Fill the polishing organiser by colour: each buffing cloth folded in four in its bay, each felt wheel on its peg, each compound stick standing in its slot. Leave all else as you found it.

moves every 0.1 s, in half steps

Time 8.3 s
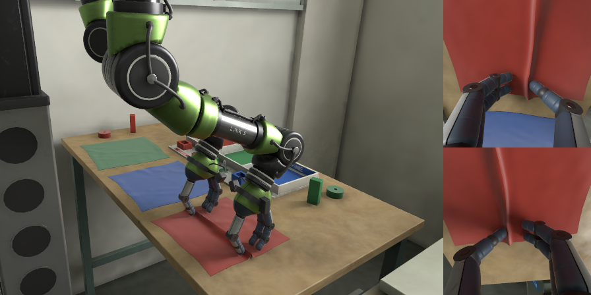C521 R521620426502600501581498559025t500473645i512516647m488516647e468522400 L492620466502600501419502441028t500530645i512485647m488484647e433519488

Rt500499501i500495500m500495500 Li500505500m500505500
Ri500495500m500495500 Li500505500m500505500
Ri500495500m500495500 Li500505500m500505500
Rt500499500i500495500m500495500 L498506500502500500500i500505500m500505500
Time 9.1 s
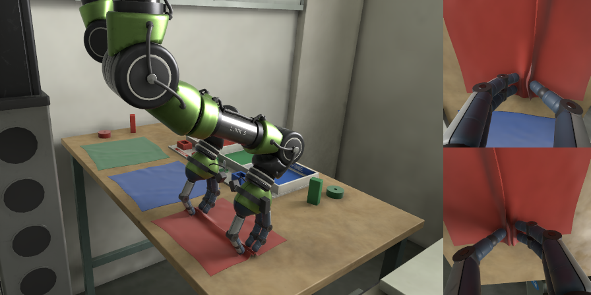C521 R521620426502600501581498559015t500473645i512504647m488505646e468522400 L492620466501600501419502441017t500530645i512496647m488495647e433519487

Rt500499501i500495500m500495500 Li500505500m500505500
Ri500499500m500499500 Li500501500m500501500
Rt500510498i500493497m500493497 Lt500489497i500507496m500507496
Rt500521493i500486492m500486492 Lt500478493i500514492m500514492
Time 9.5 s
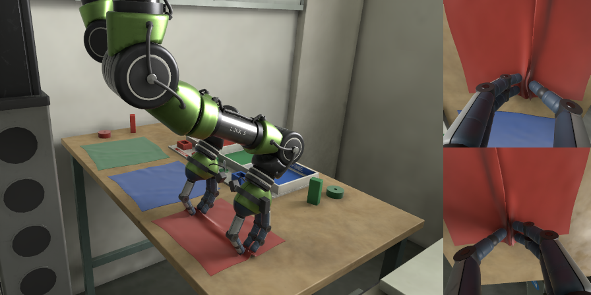C521 R521620426502600501581498559006t500477644i512499645m488500645e468522400 L492620466501600501419502441008t500526644i512501645m488500645e433519487

Rt500528489i500481489m500481489 Lt500472489i500519489m500518489
Ri500484491m500484491 Lm500515492
R500498500 L498498500t500481492i500515492
R496486499 L496486499
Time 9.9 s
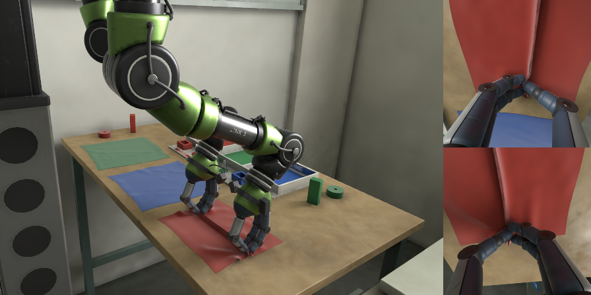C521 R521620426502600501581498559000t500483642i512495643m488495643e468522400 L492620466502600501419502441000t500519642i512505643m488506642e433519487

R491468498t500519491 L492468494
R482444494501500498500m500486492 L487444487m500513493
R474422488504500493500 L477424481
R462408476507498488500 L467408473t500481492
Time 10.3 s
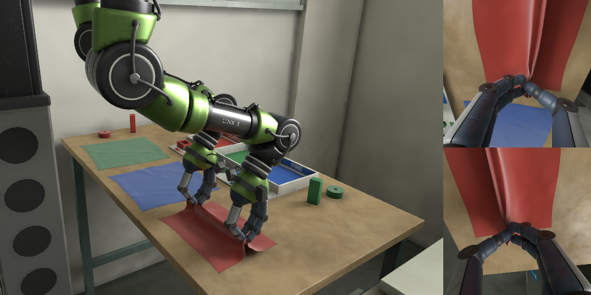C521 R519611425504600503581495559000t500483642i512495643m488495643e462521396 L490611463502600501419502441000t500519642i512505643m488506643e427520488

R451400466510498481500 L455400467
R439406457510498481500 L443406458
R426418449 L428418449t500480492m500513492
R424436448503498493500 L426436448i500515491
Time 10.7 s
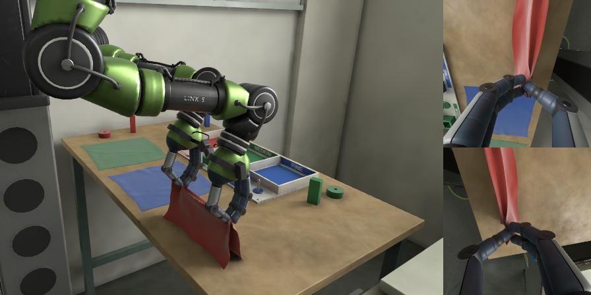C521 R508595418513599508579485559000t500483642i512495643m488495643e443516387 L480595456502600502419503441000t500518642i512505644m488506643e414522490

R431454451 L431454451
R450472462498500500500 L448474463
R473486480 L470488478m500514492
hold
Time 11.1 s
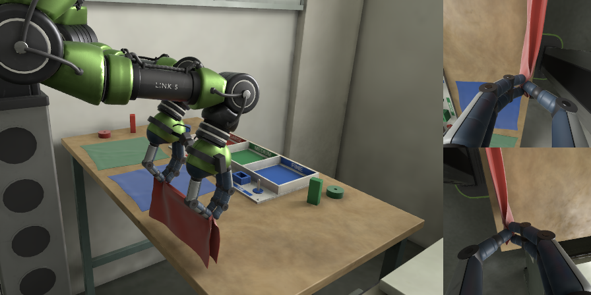C521 R500590412513599507579485560000t500483642i512495643m488495643e432510382 L472591450502600502419503441000t500518643i512505644m488506643e407522492

R498500499
hold
hold
hold
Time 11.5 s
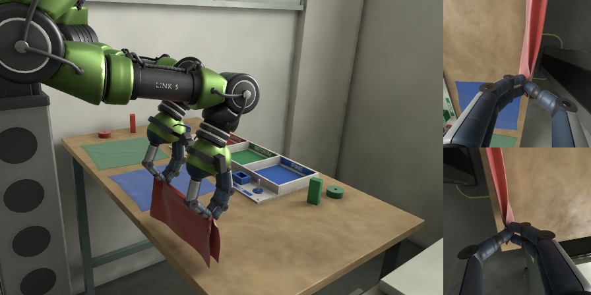C521 R500590412513599507579485560000t500483642i512495643m488495643e432510382 L472591450502600501419502441000t500518643i512505644m488506643e406522492

hold
hold
hold
hold
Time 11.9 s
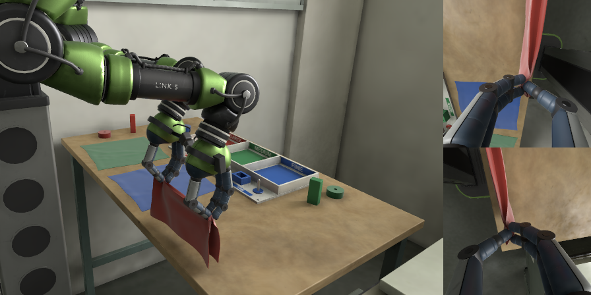C521 R500590412513599507579485560000t500483642i512495643m488495643e432510382 L472591450502600501419502441000t500518643i512505644m488506643e406522492

hold
hold
hold
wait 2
R508518506499500502500 L508518506
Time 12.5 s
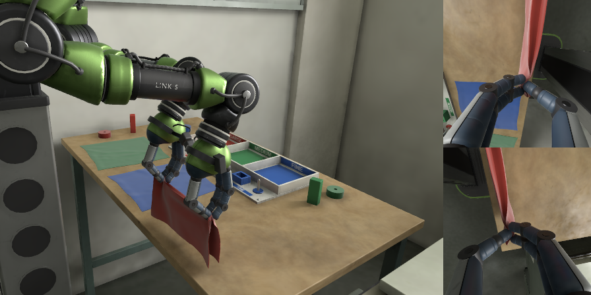C521 R500591412513599507579485560000t500483642i512495643m488495643e432510382 L472591450502600501419502441000t500518643i512505644m488506643e406522492

R518538514497500507500 L518538514
R535556527496502509500 L533556527
R548564536496502509500 L548562536
R560566544496502509500 L557566542
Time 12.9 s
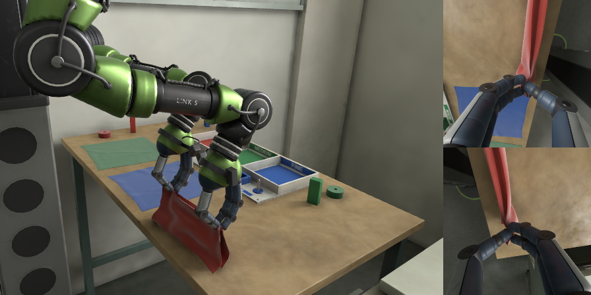C521 R506600416508600505580491559000t500483642i512495643m488495643e441515386 L478600455502600501419502441000t500518643i512505644m488506643e411522491

R562564547494500510500 L562566545
R565562548494500510500 L562564547
R563562549496500509500 L562562547
R560556545 L559556548
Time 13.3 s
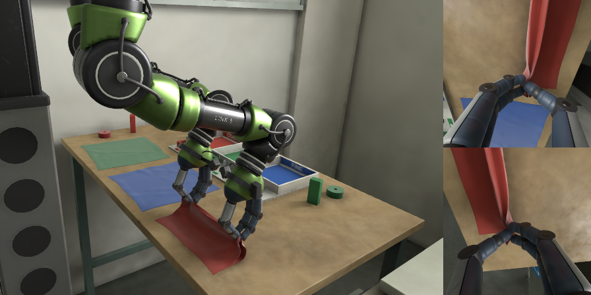C521 R517611424502600502580497559000t500483642i512495643m488495643e459521394 L489611463501600501419502441000t500518643i512505644m488506643e423521488

R557546542 L556548544
R551534535 L548534540
R544524531 L539524534
R527512518 L524512523
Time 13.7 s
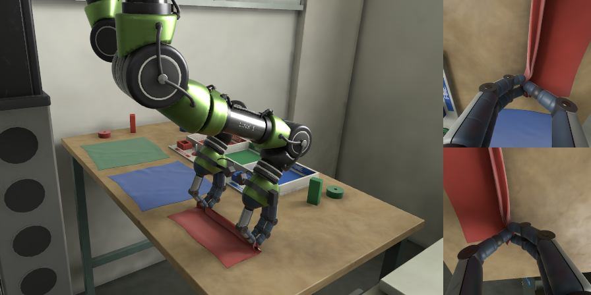C521 R526617430502600502581498559000t500483642i512495643m488495643e471522401 L498617469502600501419502441000t500518643i512505644m488506643e436518488

R512504509
hold
hold
hold
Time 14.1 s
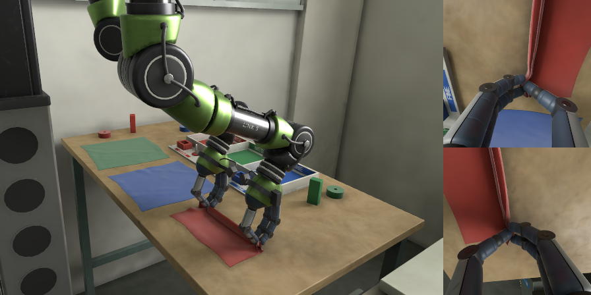C521 R527618431502600502581497559000t500483642i512495643m488495643e474522402 L499618470502600501419502441000t500518643i512505644m488506643e438517488

hold
R500498502t500519492 L500498502i500514491m500513492
R503494503t500514495i500495496m500496496 L503494503t500488495i500503496m500502497
R503486503t500503500i500513501m500513501 L503486505t500502501i500481502m500480503
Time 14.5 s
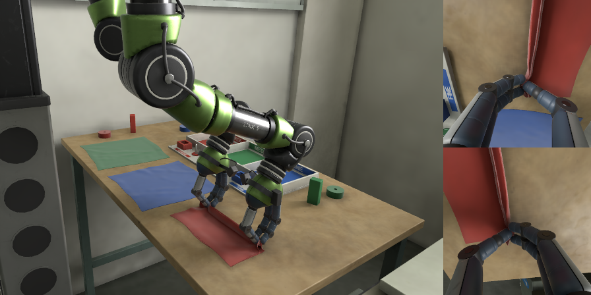C521 R528617431502600502581497559000t500484642i512496644m488496643e474522403 L499617470502600501419502441000t500518642i512504643m488504643e438517488

R503474503500500498500t500495502i500520502m500520502 L503472503t500513503i500470503m500470503
R500448502504498491500t500492503i500523503m500524503 L500442502500498500500t500517504i500470503m500465503
R498418499508492484500i500520503m500520503 L501416496500490500500t500513502i500476501m500476501
R498396490511472477500i500511502m500511502 L504416481500466500500i500487500m500488500
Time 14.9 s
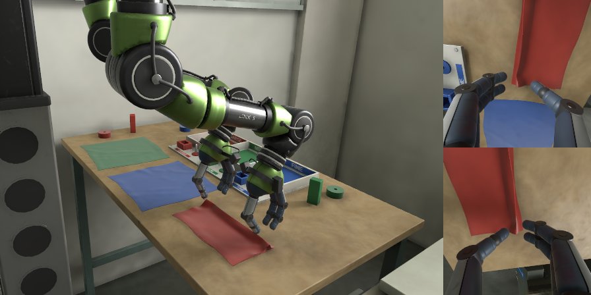C521 R529608432507600505579491561025t500478645i512519646m488520646e469522400 L500607470502600501421502438043t500532646i512473646m488471646e434518489

R498388482509446475500 L504434464500438500500t500501500i500494500m500496500
R500394475502424481500i500501500m500501500 L507460451498416500500
R504404472493412489500 L510476444498406500500
R507410470487408497500 L510488444498402500500
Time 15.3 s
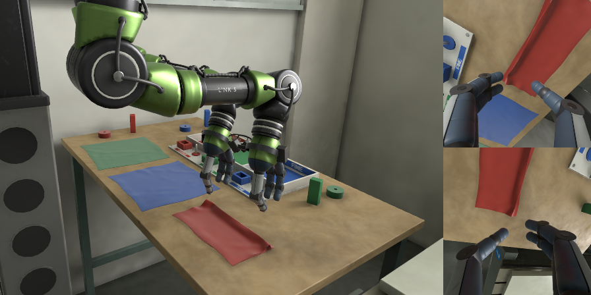C521 R529590428514598511545484588028t500477645i512522647m488522647e457520393 L501600462501600502458502409046t500532646i512469646m488469646e427520489

R507410470480408503500 L511492444498402500500
R507406468478408509500 L510492444500402500500
R506402466477408514500 L510490444500402498500
R508400463480408513500 L510490444500404498500
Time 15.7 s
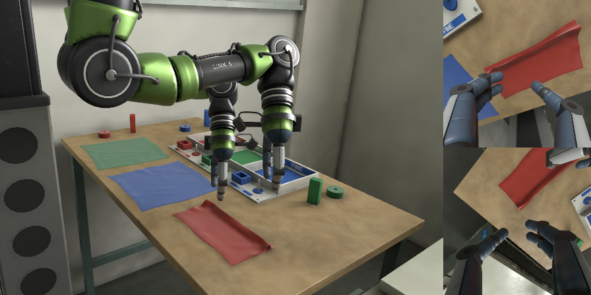C521 R530574422504600505493496600028t500477645i512522647m488522647e455520390 L504599453499600503515503401046t500532646i512469646m488469646e421521489

R506402464485408508500 L508492447500408498500
R506406464491408504500 L508494455500424498500
R504412466496412501500 L506494464500442498500
R504428472498426499500 L501496479500464498500
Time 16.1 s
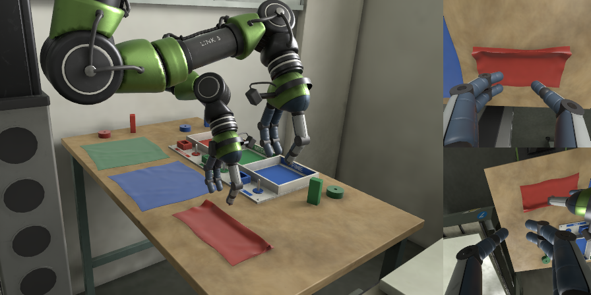C521 R532559416499600501443499582028t500477645i512522647m488522647e449518388 L505598446498600502555503417046t500532646i512469646m488469646e418522488

R501446479498444499500
R500468490498466499500
R499484496
hold
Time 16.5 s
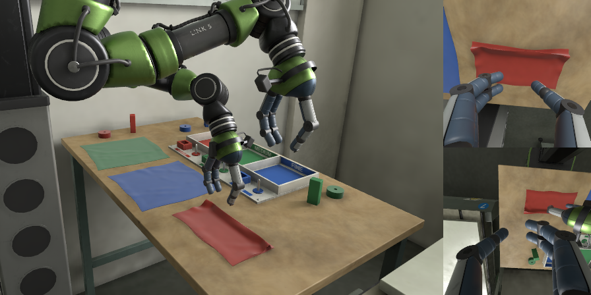C521 R532553414500600500428500569028t500477645i512522647m488522647e445517387 L505598445498600502559503419046t500532646i512469646m488469646e417522488

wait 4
R496498501
hold
hold
hold
L500516500
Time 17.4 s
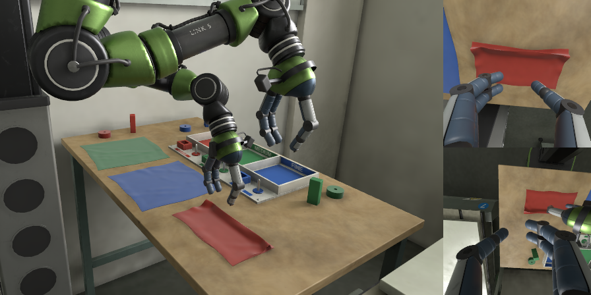C521 R532553414500600500428500569028t500477645i512522647m488522647e445516387 L505598445498600502559503419046t500532646i512469646m488469646e417522488

L500538502
L500568502500500498500
L500588502
L500590502
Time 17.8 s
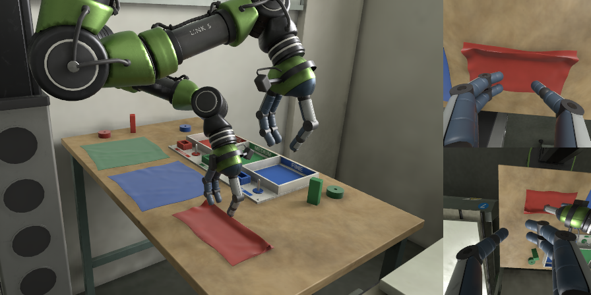C521 R532553414500600500428500569028t500477645i512522647m488522647e445517387 L505608445499600502559502419046t500532646i512469646m488469646e420521487

L499578502
L499558502
L496540501
R496498499 L498522500
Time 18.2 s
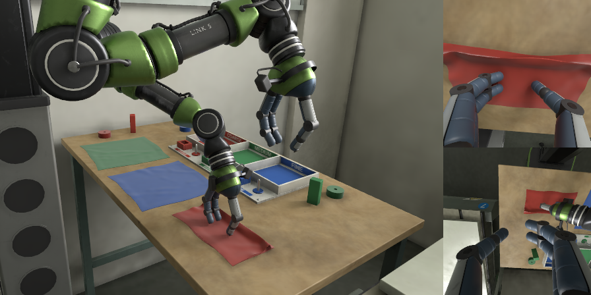C521 R532553414500600500428500569028t500477645i512522647m488522647e445516387 L506619446499600502559502419046t500532646i512469646m488469646e425520485

hold
hold
hold
hold
Lt500497500i500504500m500504500
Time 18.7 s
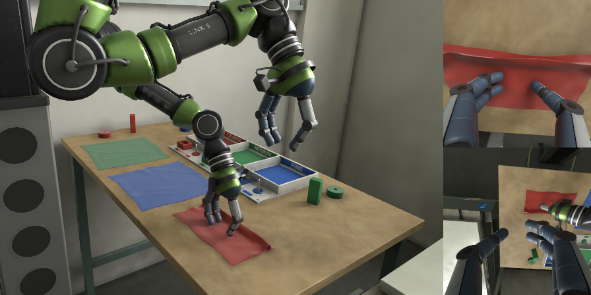C521 R531553414500600500428500569028t500477645i512522647m488522647e445516387 L506620445500600501559501419044t500531645i512469646m488469646e426520485

Lt500496500m500505500
Li500504500
Lt500496500i500504500m500505500
Lt500496500i500504500m500505500
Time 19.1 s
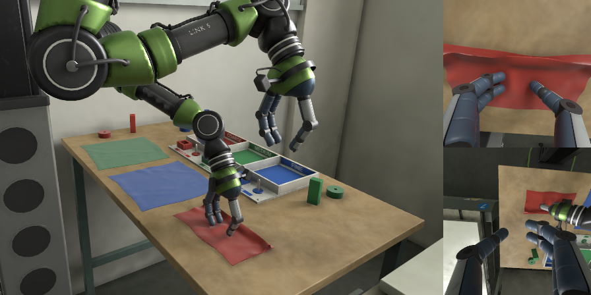C521 R531553414500600500428500569028t500477645i512522647m488522647e445516387 L506620445500600501559501419038t500528645i512473646m488473646e426520485

Li500504500
Lt500496500i500504500m500504500
Li500504500m500504500
Lt500496500i500504500m500504500
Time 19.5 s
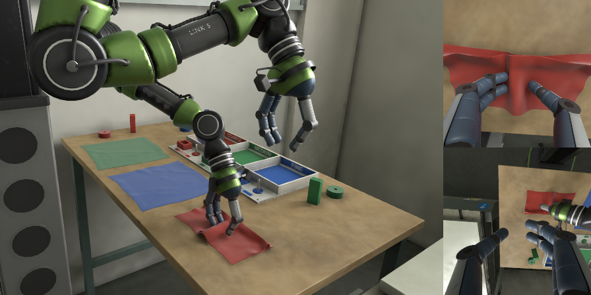C521 R532553414500600500428500569028t500477645i512522647m488522647e445516387 L506620445500600501559501419031t500526645i512477646m488477646e426520485

Li500504500m500504500
Lt500497501i500504501m500504501
Lt500497501i500504501m500504501
Lt500497500i500504500m500504500
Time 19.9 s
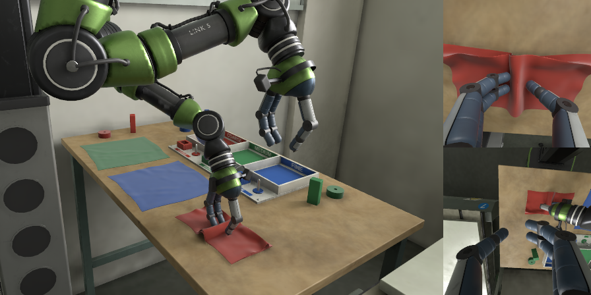C521 R531553414500600500428500569028t500477645i512522647m488522647e445516387 L506619445500600501559501419025t500523645i512481647m488481647e426520485

Lt500495500i500506500m500505500
Li500506500m500506500
Li500505500
Lt500496500i500505500m500505500
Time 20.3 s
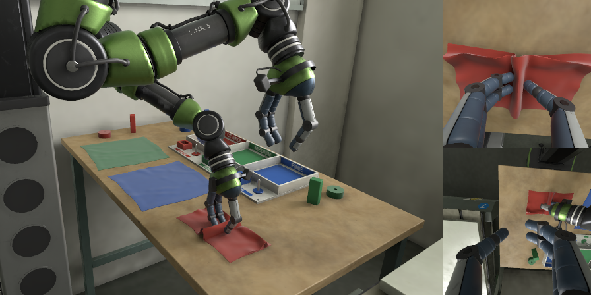C521 R531553414500600500428500569028t500477645i512522647m488522647e445516387 L506619445500600501559501419015t500519645i512487647m488487647e426520485

Lt500496500i500505500m500505500
Li500505500m500505500
Lt500496501i500505500m500505500
Lt500499501i500505500m500505500
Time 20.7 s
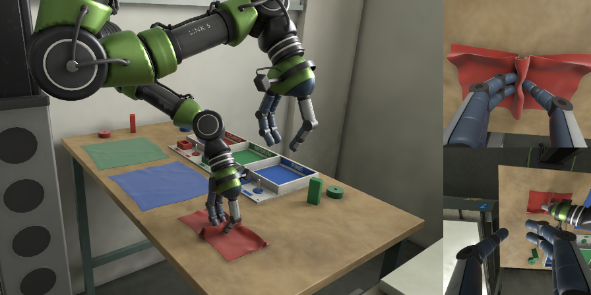C521 R531553414500600500428500569028t500477645i512522647m488522647e445516387 L506619445500600501559501419008t500516645i512491647m488490647e426520485

Lt500501500i500505500m500505500
Li500506500m500506500
Li500506500m500501500
Lt500494498i500504498m500504498
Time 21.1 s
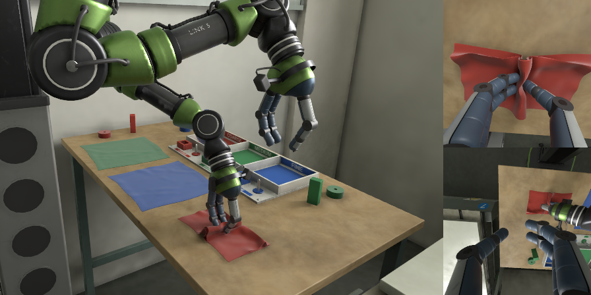C521 R531553414500600500428500569028t500477645i512522647m488522647e445516387 L506619446500600501559501419006t500518645i512496647m488494647e426520485

Lt500483494i500511494m500512494
Lt500474488i500517490m500519490
Lt500473486i500518489m500520489
hold
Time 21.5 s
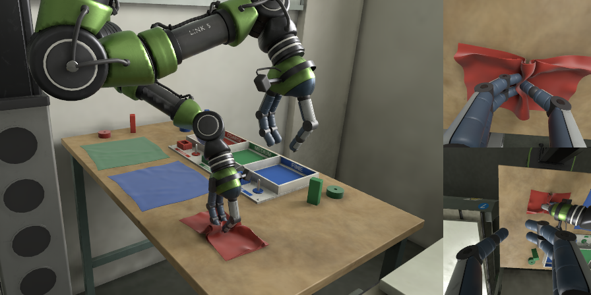C521 R532553414500600500428500569028t500477645i512522647m488522647e445516387 L506620445500600502559501419000t500512643i512499645m488498645e426520485

L494504501t500477488
R498496500 L494500501
R498498500 L494482501
L496458501
R498500500 L498422499t500478488
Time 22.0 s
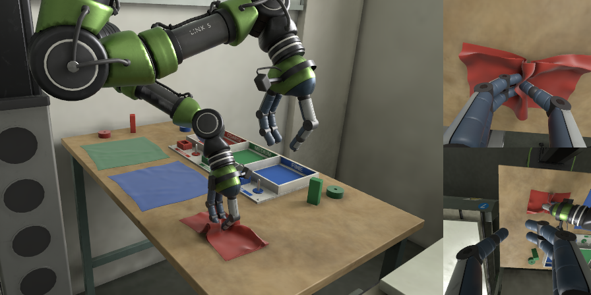C521 R532553414500600500428500569028t500477645i512522647m488522647e445516387 L506617446499600502559502419000t500512643i512499645m488498645e424521486

L498394500
L497374503
L500366508
R498500500 L503366530
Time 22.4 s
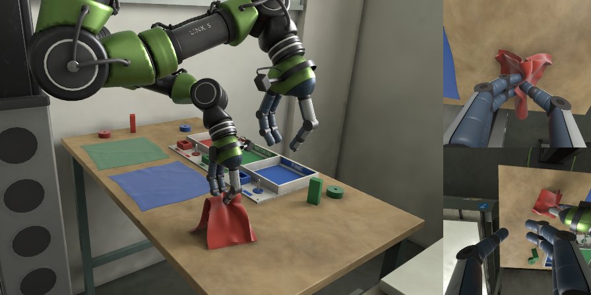C521 R532553414500600500428500569028t500477645i512522647m488522647e445516387 L506601446500600502559502419000t500512643i512499645m488498645e417522488

L505374558
L512392594
L514410622
L516424640
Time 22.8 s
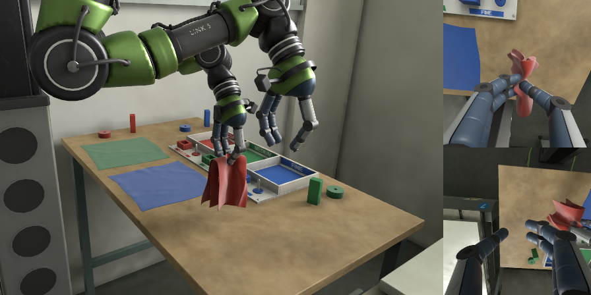C521 R532553414500600500428500569028t500477645i512522647m488522647e445516387 L508579459500600501559501419000t500512643i512499645m488498645e413522491

L518430648
L519434650500500500500
L519434650
L519434650
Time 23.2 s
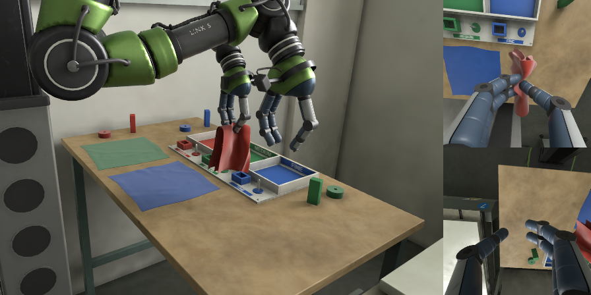C521 R532553414500600500428500569028t500477645i512522647m488522647e445516387 L511567484500600501559501420000t500512643i512499645m488498645e415522492

L519434650
L521434649
L519434650
L519432650500500500500
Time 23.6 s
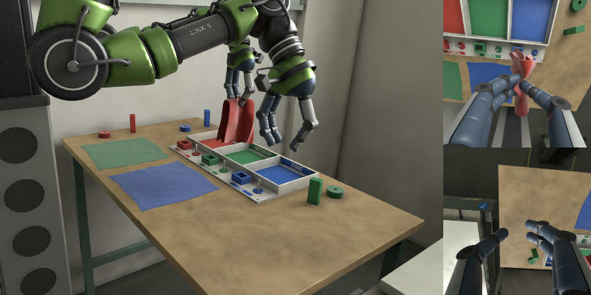C521 R532553414500600500428500569028t500477645i512522647m488522647e445516387 L515556509500600500559500419000t500512643i512499645m488498645e425520497

L519432650
L518432648
L516434648
L516434646
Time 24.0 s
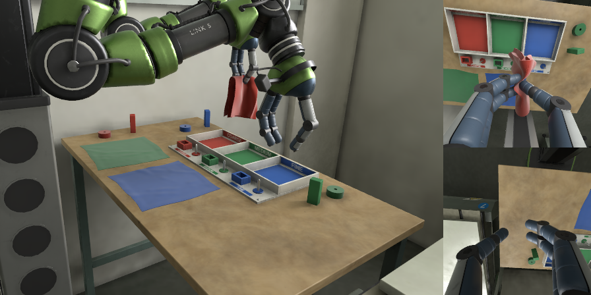C521 R532553414500600500428500569028t500477645i512522647m488522647e445516387 L519545535500600500559500419000t500512643i512499645m488498645e437516508

L516436640
L513444618
L509458590
L504474552500500498500
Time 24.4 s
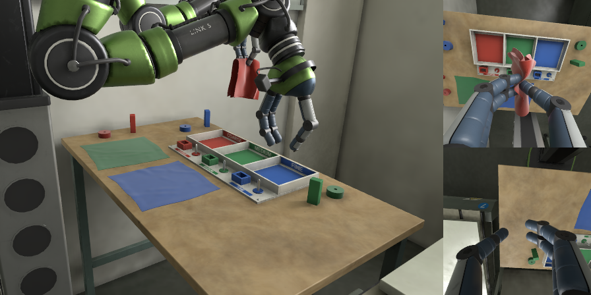C521 R532553415500600500428500569028t500477645i512522647m488522647e445516387 L522535556500600500559500419000t500512643i512499645m488498645e446509521

L501486522
hold
L500496498502500500500
hold
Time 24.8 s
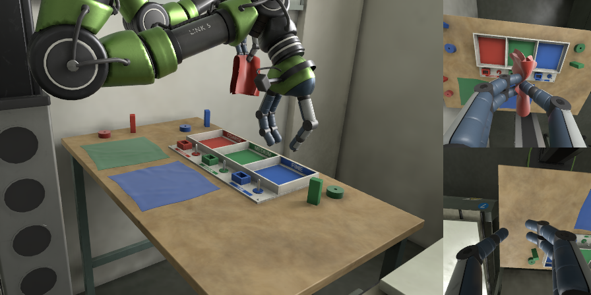C521 R532553414500600500428500569028t500477645i512522647m488522647e445516387 L522534559501600500559499419000t500512643i512499645m488498645e447508523

hold
hold
L498500499
hold
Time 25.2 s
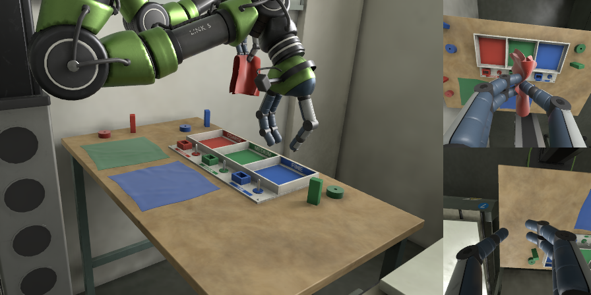C521 R532553414500600500428500569028t500477645i512522647m488522647e445516387 L522534559501600500559500419000t500512643i512499645m488498645e448508523

hold
hold
R498500499
R498506499e500508502 L498506499e502506501
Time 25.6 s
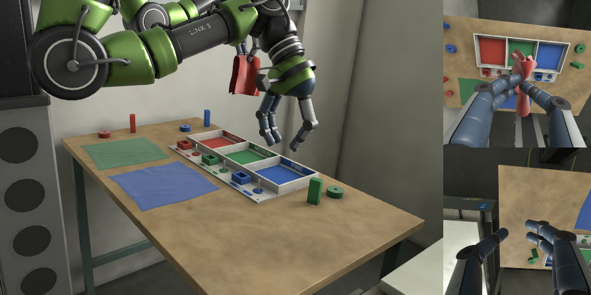C521 R532553414500600500428500569028t500477645i512522647m488522647e445516387 L522534559501600500559500419000t500512643i512499645m488498645e447508523

R498518499e500520502 L498518499e502518501
R498534499e500536502 L498532499e502534501
R498548499e500546502 L498548499e502546501
R500562498e500552500 L500560498e500552500
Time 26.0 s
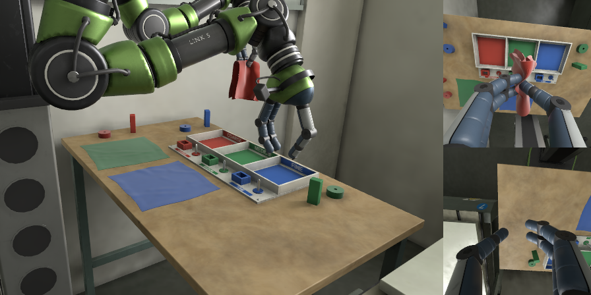C521 R532558414500600500428500569028t500477645i512522647m488522647e444521387 L522539559501600500559500419000t500512643i512499645m488498645e447512523

R500562500e500552500 L500562498e500554500
R498558499e500552500 L498558499e500552500
R498554499e500552500 L498552499e500552502
R498552499e500552502 L498550499e502552501
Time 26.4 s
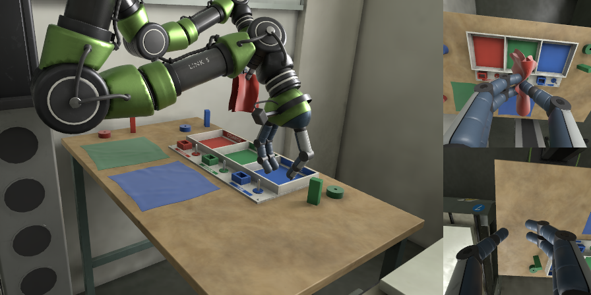C521 R532567414500600500428500569028t500477645i512522647m488522647e444530387 L522548559500600500559500419000t500512643i512499645m488498645e447522522

R498552499e502554501 L498550499e502550501
R498550499e502554501 L498550499e502550501
R498548499e502554501 L498548499e502550501
R498548499e502554501 L498550499e502550501
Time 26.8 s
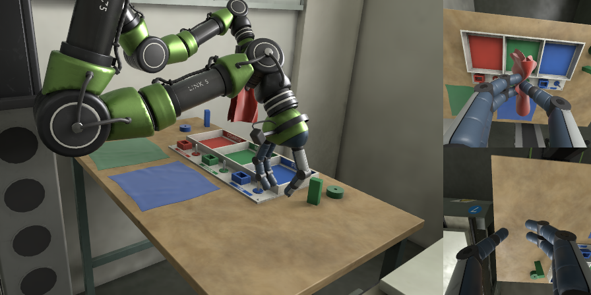C521 R532577414500600500428500569028t500477645i512522647m488522647e444539387 L522558559500600500559500419000t500512643i512499645m488498645e447531522

R500550500e502554501 L498550499e502550501
R500552500e502552501 L498550499e502550501
R500550500e502552501 L500548498e502548501
R498540499e502552501 L500540498e505548503
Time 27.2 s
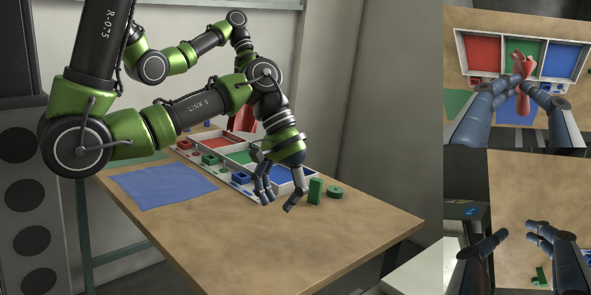C521 R532586414500600500428500569028t500477645i512522647m488522647e444548387 L522567559500600500559500419000t500512643i512499645m488498645e447539522

R498526499e503542503 L500524498e505536505
L498510499
hold
hold
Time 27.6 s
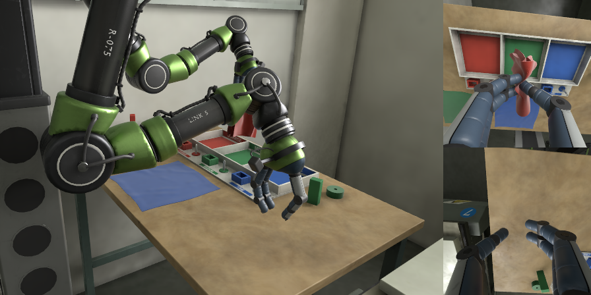C521 R532589414500600500428500569028t500477645i512522647m488522647e445553387 L522570559501600500559500419000t500512643i512499645m488498645e447544523

hold
hold
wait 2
L497518505
L494540510
